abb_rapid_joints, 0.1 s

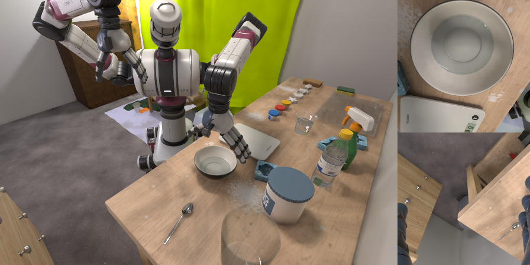R joints 168 27 75 88 -42 -103 -30, 511 -120 303, 0 0 -100, 0 100 0, 126, tips 0 -75 145, 23 74 147, 0 74 147, -23 74 147. L joints 162 16 33 79 -34 -73 85, 670 187 119, 0 0 -100, -56 -83 0, 126, tips 0 102 125, 23 -102 129, 0 -102 129, -23 -102 129. Torso joints 89. Camera 1181 98 554, -81 5 -59, 5 100 1
T_ROB_R: MoveAbsJ [168.2,27.2,74.5,88.1,-42.2,-103.4,-30.1], vmax, fine, tool0;
T_ROB_R: g_MoveTo 126.1;
T_ROB_R: Set_thumb [0.0,-75.3,145.1];
T_ROB_R: Set_index [23.0,73.6,146.7];
T_ROB_R: Set_middle [0.0,73.6,146.7];
T_ROB_R: Set_ring [-23.0,73.6,146.7];
T_ROB_L: MoveAbsJ [162.2,16.4,33.3,79.3,-34.4,-73.1,85.2], vmax, fine, tool0;
T_ROB_L: g_MoveTo 126.1;
T_ROB_L: Set_thumb [0.0,102.4,124.9];
T_ROB_L: Set_index [23.0,-102.2,128.9];
T_ROB_L: Set_middle [0.0,-102.2,128.9];
T_ROB_L: Set_ring [-23.0,-102.2,128.9];
Set_torso [89.4];

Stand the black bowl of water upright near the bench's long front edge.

T_ROB_L: MoveAbsJ [162.1,16.4,33.2,79.4,-34.3,-73.0,85.1], vmax, fine, tool0;
T_ROB_L: Set_thumb [0.0,102.2,125.0];
T_ROB_L: Set_index [23.0,-101.2,128.9];
T_ROB_L: Set_middle [0.0,-101.2,128.9];
T_ROB_L: Set_ring [-23.0,-101.2,128.9];
